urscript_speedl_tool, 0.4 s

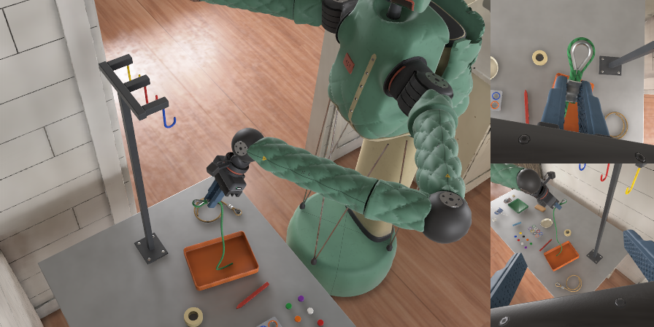R -44 875 1400, -15 50 -85, -98 -18 7, 110. L -56 1239 911, -47 85 -23, -44 0 90, 14. Camera 1672, 2 76 65, 100 -3 0

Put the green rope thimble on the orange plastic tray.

speedl(in_tool([0.001, 0.000, 0.002, 0.00, 0.00, 0.00]), a=5) # right
rq_move(0) # right
speedl(in_tool([0.023, 0.021, 0.223, 0.00, 0.00, 0.00]), a=5) # left
rq_move(255) # left
